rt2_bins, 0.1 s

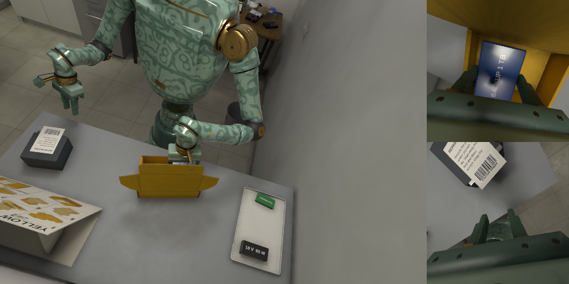R 438 -195 119, 25 6 -97, -3 -100 -7, 39. L 369 293 98, 14 10 -99, 61 -79 0, 76. Base. Camera 731 485 901, -55 -17 -82, -54 82 19

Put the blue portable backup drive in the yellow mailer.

0 128 128 128 128 128 128 165 129 129 116 128 128 128 85 128 128 128
